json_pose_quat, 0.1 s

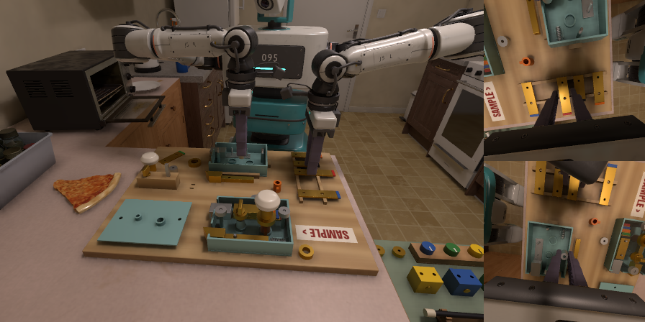R 391 -33 995, 1 1 -100, 99 14 1, 17. L 364 152 950, 0 -1 -100, -99 -14 0, 32. Base. Camera 968 95 1331, -83 -18 -53, -22 98 0
{"right": {"position": [0.391, -0.033, 0.995], "rotation": [0.002, 0.656, 0.755, 0.006], "gripper": 0.017}, "left": {"position": [0.364, 0.152, 0.950], "rotation": [0.003, 0.755, -0.656, 0.000], "gripper": 0.032}, "base": [0.000, 0.000, 0.000]}

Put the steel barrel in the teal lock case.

{"right": {"position": [0.362, -0.059, 0.979], "rotation": [0.000, 0.656, 0.755, 0.000], "gripper": 0.010}}
